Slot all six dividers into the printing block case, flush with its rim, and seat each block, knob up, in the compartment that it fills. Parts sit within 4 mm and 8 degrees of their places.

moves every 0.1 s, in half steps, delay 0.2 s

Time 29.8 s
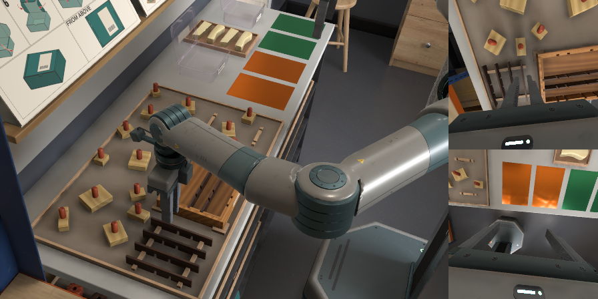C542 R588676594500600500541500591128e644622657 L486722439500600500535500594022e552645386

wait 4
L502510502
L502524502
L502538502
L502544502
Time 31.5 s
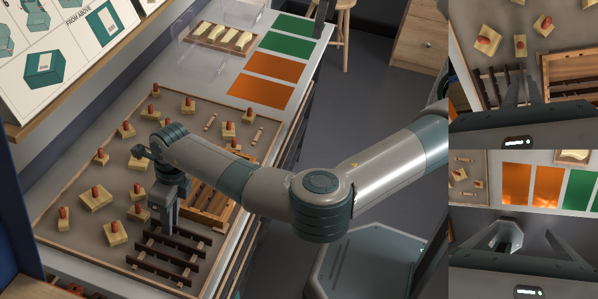C542 R588676594500600500541500591128e644622657 L485734439500600500535500594022e552650387

hold
hold
L502496500
L502486500
L504472502
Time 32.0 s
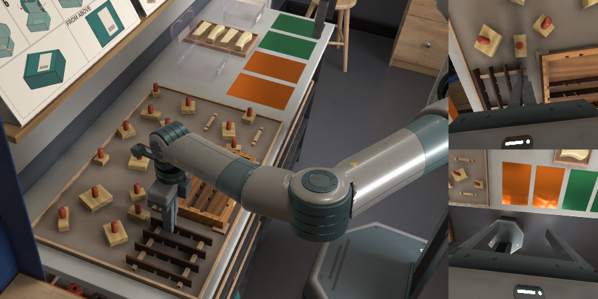C542 R588676594500600500541500591128e644622657 L485733439500600499535500594004e551649388

L507448515
L515434535e491472509
L527440570
L535458597
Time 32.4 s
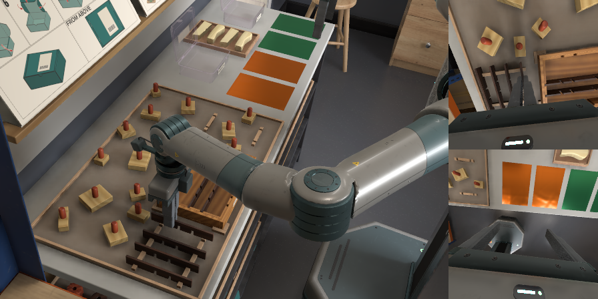C542 R588676594500600500541500591128e644622657 L486729439500600500535500594004e552648387

L541482609
L536496599
L527508570
L516512541502500500500
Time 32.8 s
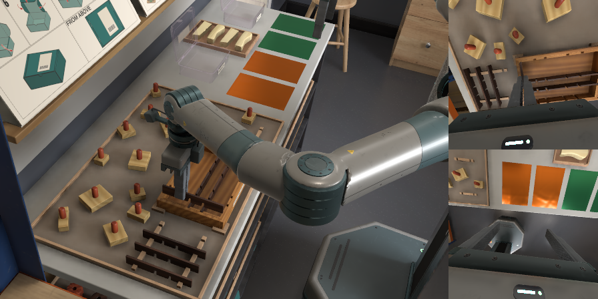C542 R588676594500600500541500591128e644622657 L492721457500600499535501594004e548645392

L510510517
hold
hold
hold
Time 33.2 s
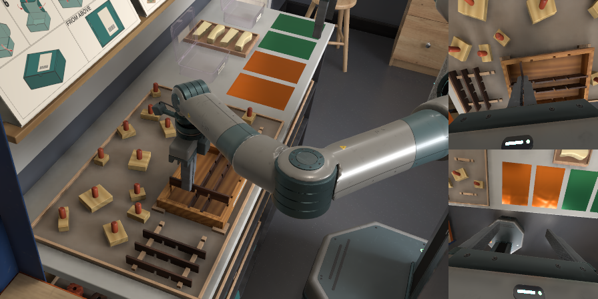C542 R588676594500600500541500591128e644622657 L494724464500600500535500594004e546646396

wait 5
L500500500
L500502500
L502506500
L502508500
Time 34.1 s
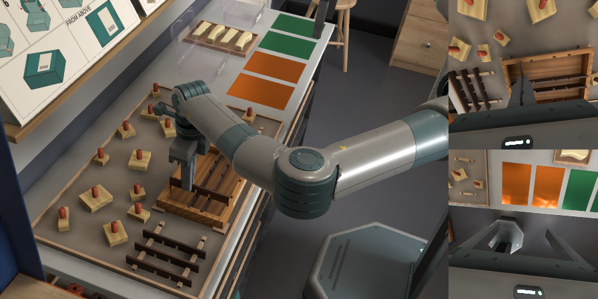C542 R588676594500600500541500591128e644622657 L494724464500600500535500594004e546646396

L502510500
L502514500
L502520500
L502524500e497506506
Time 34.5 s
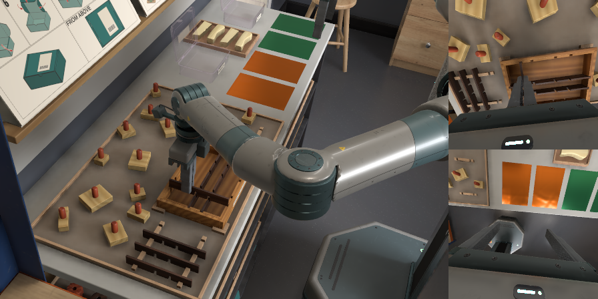C542 R588676594500600500541500591128e644622657 L494726464500600500535500594004e545647396

L502522500e497504506
L502518502
L502512502
L502506500
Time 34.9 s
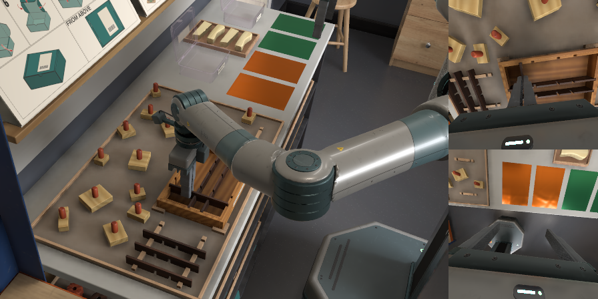C542 R588676594500600500541500591128e644622657 L494730464500600500535500594004e545648397

L502502500
hold
hold
L502500500500500500510
hold
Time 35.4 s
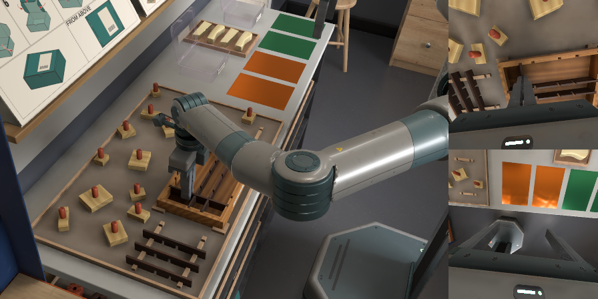C542 R588676594500600500541500591128e644622657 L494732464500600500535500594004e545648397

hold
hold
L502490500
L502482500
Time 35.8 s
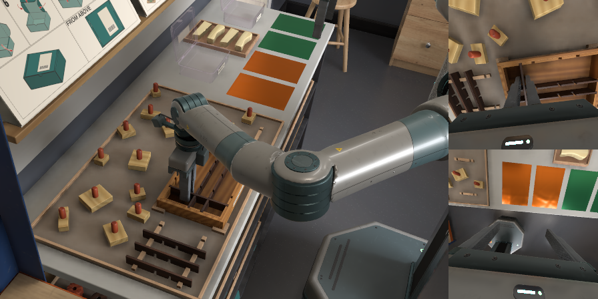C542 R588676594500600500541500591128e644622657 L494732464500600500535500594014e545649397

L499466494
L496448484
L488442461
L479452428
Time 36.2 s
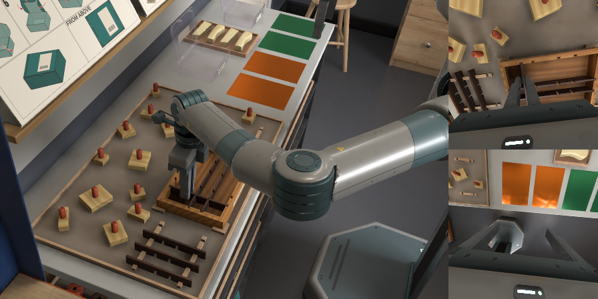C542 R588676594500600500541500591128e644622657 L494728463500600500535500594014e545648397

L469468403500500500508
L463484387e524494461
L461492385e525494467
L461496385e521496472
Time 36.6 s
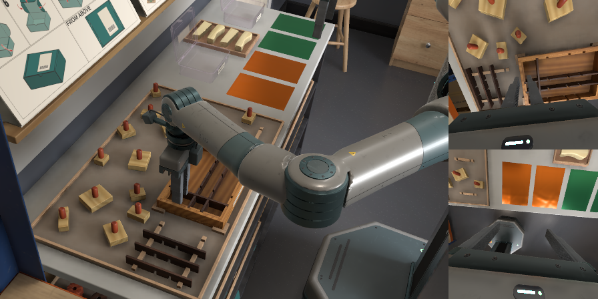C542 R588676594500600500541500591128e644622657 L489721450500600500535500594022e549645391

L461498385
L461498385
L463500391
L469502405
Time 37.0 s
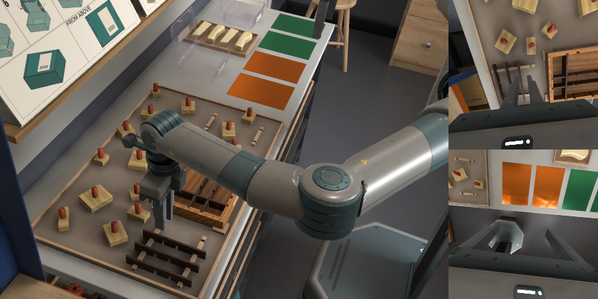C542 R588676594500600500541500591128e644622657 L482720429501600500535499594022e553644385

L477504428
L485504453
L492502475
L497500488
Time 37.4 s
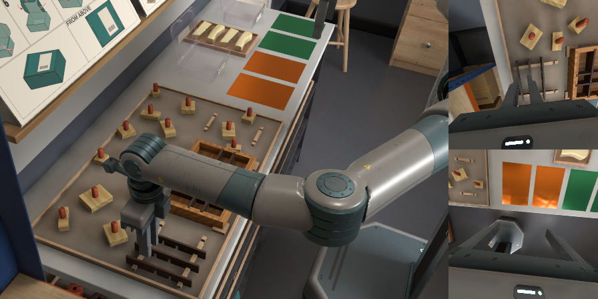C542 R588676594500600500541500591128e644622657 L476721413501600501535499594022e555646383

hold
L502498500
hold
hold
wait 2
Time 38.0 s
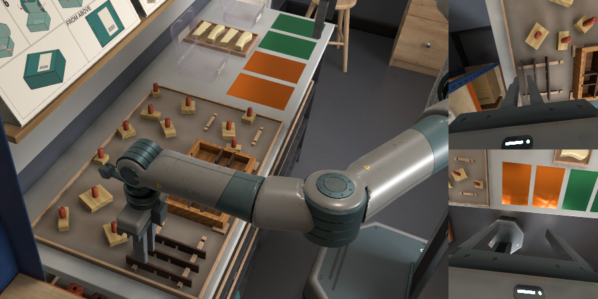C542 R588676594500600500541500591128e644622657 L475722411500600500535500594022e555646383

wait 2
L504510502
L504524502
L504540502
L502544502e495512509
L502542502e491510511
